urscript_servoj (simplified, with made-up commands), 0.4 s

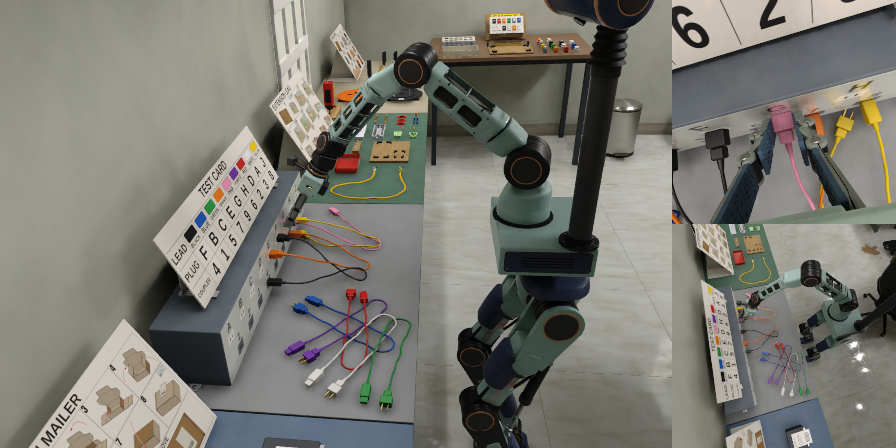R joints 12 45 -7 94 49 16 -59, 686 -154 121, 51 0 -86, 0 -100 0, 26. Torso joints 388. Base. Camera 260 1380 968, 16 -86 -48, -99 -15 -7
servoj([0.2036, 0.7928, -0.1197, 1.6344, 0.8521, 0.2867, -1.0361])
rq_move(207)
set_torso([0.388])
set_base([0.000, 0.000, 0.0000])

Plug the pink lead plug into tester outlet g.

servoj([0.2113, 0.7855, -0.1083, 1.6455, 0.8569, 0.2740, -1.0463])
rq_move(188)
set_base([0.000, 0.000, 0.0002])
